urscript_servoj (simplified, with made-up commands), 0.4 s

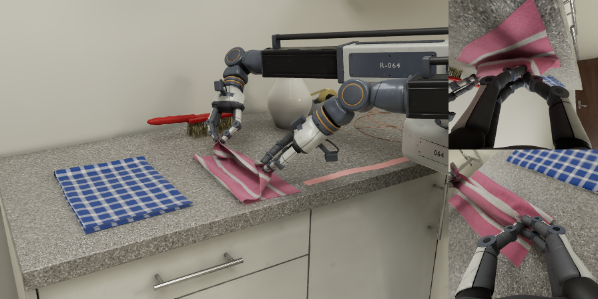R joints 68 84 206 45 -102 -11, 415 -625 966, 53 51 -67, 61 -78 -10, 0, tips 0 -7 146, 12 4 148, -12 1 145. L joints -61 84 75 -17 -39 -58, 415 -389 972, 51 -53 -68, 65 75 -10, 0, tips 0 8 146, 12 -5 147, -12 -5 147. Torso joints 684. Camera 978 480 1390, -43 -83 -35, -88 47 -3
right: servoj([1.1851, 1.4737, 0.206, 0.7769, -1.7745, -0.1896])
right: rq_move(255)
right: set_thumb([0.000, -0.007, 0.146])
right: set_index([0.012, 0.004, 0.148])
right: set_middle([-0.012, 0.001, 0.145])
left: servoj([-1.0598, 1.4602, 0.075, -0.3028, -0.6751, -1.0193])
left: rq_move(255)
left: set_thumb([0.000, 0.008, 0.146])
left: set_index([0.012, -0.005, 0.147])
left: set_middle([-0.012, -0.005, 0.147])
set_torso([0.684])

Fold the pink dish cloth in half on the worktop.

right: servoj([1.1192, 1.5846, 0.217, 0.7545, -1.7950, 0.1486])
right: set_thumb([0.000, 0.000, 0.142])
right: set_index([0.012, -0.004, 0.144])
right: set_middle([-0.012, -0.001, 0.144])
left: servoj([-0.9854, 1.5913, 0.103, -0.1651, -0.8385, -0.9697])
left: set_thumb([0.000, -0.001, 0.142])
left: set_index([0.012, 0.002, 0.144])
left: set_middle([-0.012, 0.002, 0.144])
